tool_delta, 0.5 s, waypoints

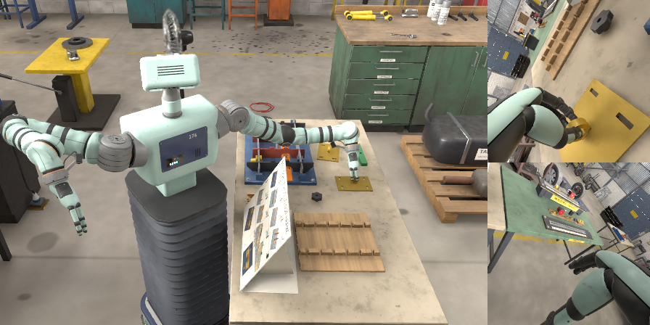R -451 796 877, 0 100 0, 58 0 -81, 81, tips 13 -10 103, 18 89 104, 3 90 105. L 487 1126 1522, 21 98 0, 2 0 100, 6, tips 13 -31 104, 19 -50 103, 2 -50 102. Base. Camera 1151, 0 57 82, 100 0 0

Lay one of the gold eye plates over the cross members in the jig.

R500500500t500500500i500500500m500500500 L498501492500500500494t503475488i499512494m502512493 B500500500
